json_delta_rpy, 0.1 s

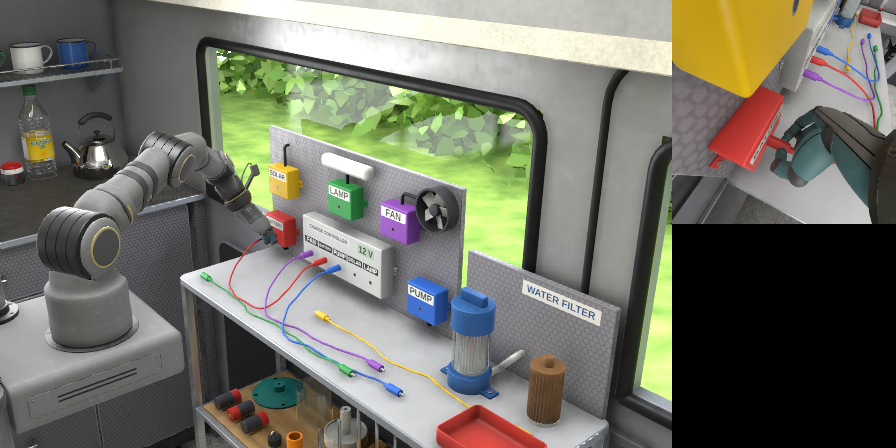R 591 286 52, 47 30 -83, -1 -94 -34, 1, tips 13 29 89, 15 49 92, 6 38 53. Base. Camera -295 -1134 747, 57 74 -37, 79 -61 -1

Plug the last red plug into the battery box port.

{"arm": {"grip": 0.00, "thumb": {"thumb_x": -2.0, "thumb_y": -11.0, "thumb_z": 7.0}, "index": {"index_x": -3.0, "index_y": 11.0, "index_z": 9.0}}}
